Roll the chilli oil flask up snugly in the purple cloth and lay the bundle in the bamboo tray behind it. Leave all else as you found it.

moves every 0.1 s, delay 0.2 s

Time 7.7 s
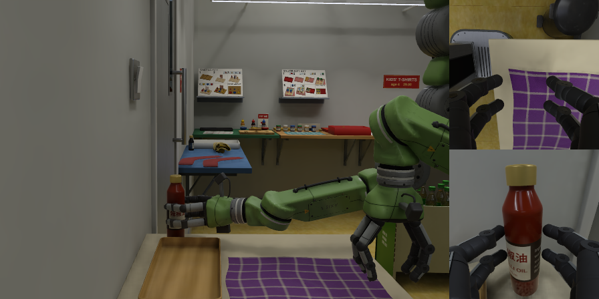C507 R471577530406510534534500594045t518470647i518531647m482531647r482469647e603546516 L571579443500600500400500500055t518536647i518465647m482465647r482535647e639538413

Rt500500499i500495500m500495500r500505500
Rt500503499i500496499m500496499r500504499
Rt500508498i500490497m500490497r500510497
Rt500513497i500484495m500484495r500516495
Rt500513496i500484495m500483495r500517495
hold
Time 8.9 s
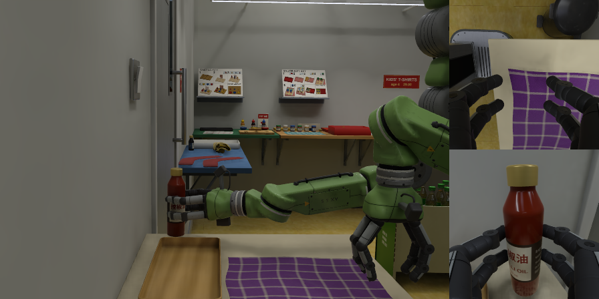C507 R471571530406510534534500594037t518474646i518527646m482527646r482473646e604545516 L571579443500600500400500500055t518536647i518465647m482465647r482535647e639538413

R512475491494505496500
R519488484490507493500
R526497479487509491500
R531504475485511489500
R534506472483513488500
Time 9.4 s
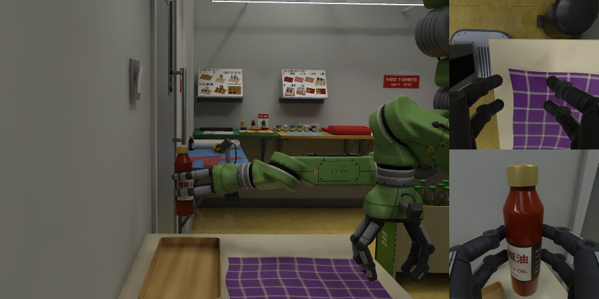C507 R478559526410521539541507591037t518474646i518527646m482527646r482473646e609539515 L571579443500600500400500500055t518536647i518465647m482465647r482535647e639538413

R536507472482513487500
R536508472482513487500
R535508473482513487500
R535507473482514487500
R535507473482514486500
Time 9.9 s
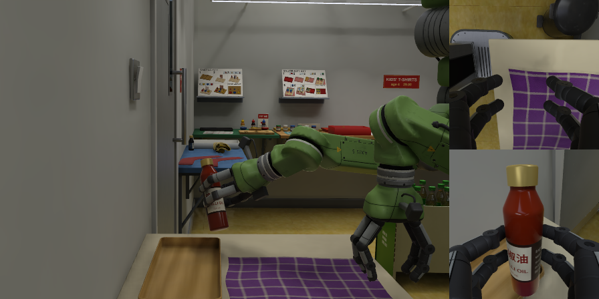C507 R496564511428553545563522574037t518474646i518527646m482527646r482473646e613534512 L571579443500600500400500500055t518536647i518465647m482465647r482535647e639538413

R536508473482514486500
R535508474482513487500
R535508474481514487500
R535508475481514487500
R535508475482514486500
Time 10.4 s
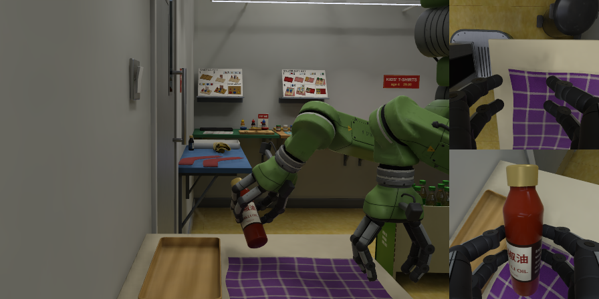C507 R515570496454581536583525549037t518474646i518527646m482527646r482473646e611530510 L571579443500600500400500500055t518536647i518465647m482465647r482535647e639538413

R535508475482514486500
R535509475482514486500
R535509476482514487500
R534510477482513487500
R531514479484512488500
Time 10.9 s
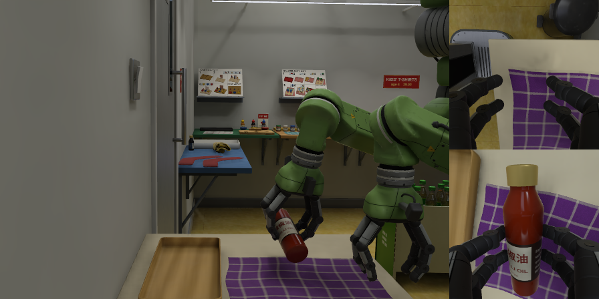C507 R534575481482597513597515520037t518474646i518527646m482527646r482473646e611528509 L571579443500600500400500500055t518536647i518465647m482465647r482535647e639538413

R526518483487510490500
R518521489491507493500
R510523495495505496500
R504522498
R502517500
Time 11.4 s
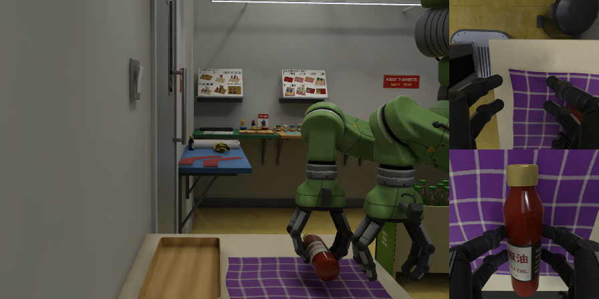C507 R547584471499600491600501502037t518474646i518527646m482527646r482473646e615532512 L572579443500600500400500500055t518536647i518465647m482465647r482535647e639538413

R501509500
hold
hold
R501499501
hold
hold
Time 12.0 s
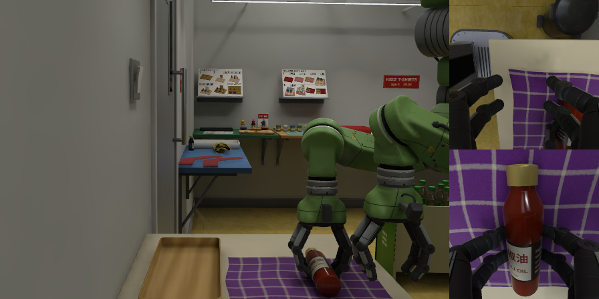C507 R548590471500600490600500501037t518474646i518527646m482527646r482473646e616535512 L571579443500600500400500500055t518536647i518465647m482465647r482535647e639538413

hold
R501499501
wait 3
R501500500t500506499i500492498m500491498r500508498 Lt500494500i500506500m500506500r500494500
Rt500499500i500499500m500499500r500501500 Lt500488500i500511500m500511500r500489500
Ri500501500m500501500r500499500 Lt500495500i500505500m500505500r500495500
Rt500499500i500501500m500502500r500499500 Lt500492498i500512498m500512498r500488498
Rt500499500i500502500m500502500r500498500 Lt500497500i500502500m500502500r500498500
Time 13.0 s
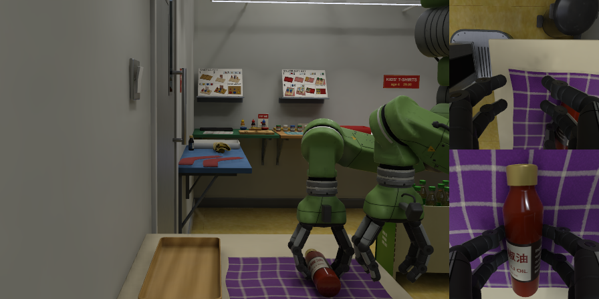C507 R548591471500600490600500501039t518472647i518528646m482528646r482472646e616535512 L572579443500600500400500500040t518527647i518471647m482471647r482529647e639538413

Rt500498500i500502500m500502500r500498500 Lt500496499i500505499m500505499r500495499
Rt500495500i500504500m500504500r500496500 Lt500487496i500518494m500518494r500482494
Rm500503500 Lt500497499i500504499m500504499r500496499
Lt500493498i500510497m500510497r500490497
Lt500507503i500491504m500491504r500509504
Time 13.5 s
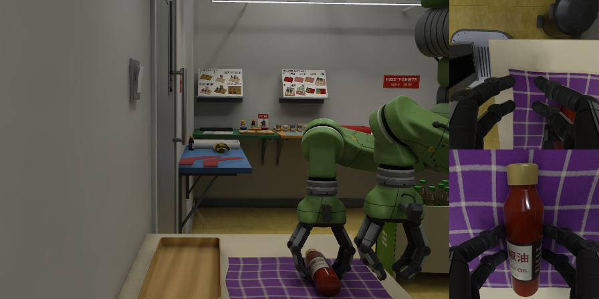C507 R548591471500600490600500501047t518468647i518531647m482532646r482468646e616535512 L572579443500600500400500500015t518516644i518485643m482485643r482515643e639538413

R500494500 L501500502
R500483500 L500501504
R502475502 L500503506
R505474504 L500504509
R510481510501500500500 L500505511
